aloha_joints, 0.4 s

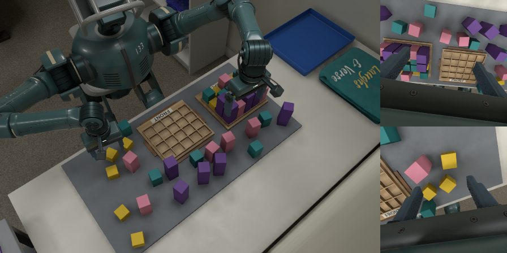R joints 125 52 -106 122 -65 90 -108, 357 -193 157, 0 0 -100, -10 -100 0, 77. L joints 137 25 -124 63 -49 102 -151, 515 213 313, 0 0 -100, 0 -100 0, 110. Torso joints 247. Base. Camera 900 -227 1075, -45 29 -85, 53 85 1
[2.396, 0.429, -2.156, 1.091, -0.848, 1.774, -2.627, 1.00, 2.186, 0.907, -1.843, 2.123, -1.141, 1.571, -1.881, 0.70, 0.247, 0.000, 0.000, 0.000]

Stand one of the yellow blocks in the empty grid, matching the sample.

[2.397, 0.430, -2.156, 1.094, -0.848, 1.772, -2.626, 1.00, 2.049, 0.963, -1.957, 2.165, -1.348, 1.436, -1.835, 0.52, 0.248, 0.000, 0.000, 0.000]
